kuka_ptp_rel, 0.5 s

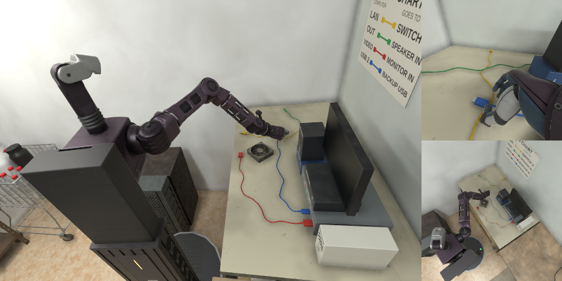R joints 98 29 136 85 -11 -26 -70, 396 -639 909, 57 -17 -81, -28 -96 0, 19, tips 13 18 90, 14 61 91, 5 37 62, -8 34 55, -18 33 50. Torso joints 708. Base. Camera -499 -464 1632, 77 15 -62, 5 -98 -18

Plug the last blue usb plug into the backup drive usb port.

PTP_REL {A1 -6.09, A2 0.42, A3 2.53, A4 -8.33, A5 1.44, A6 4.09, A7 1.24}
GRIP(15.7)
SET_thumb({thumb_x 0.5, thumb_y -0.1, thumb_z -0.1})
SET_index({index_x -0.1, index_y -0.2, index_z 0.3})
SET_middle({middle_x -0.2, middle_y 0.7, middle_z 1.2})
SET_ring({ring_x 0.1, ring_y 0.3, ring_z -0.1})
SET_little({little_x 0.4, little_y 0.0, little_z 0.4})
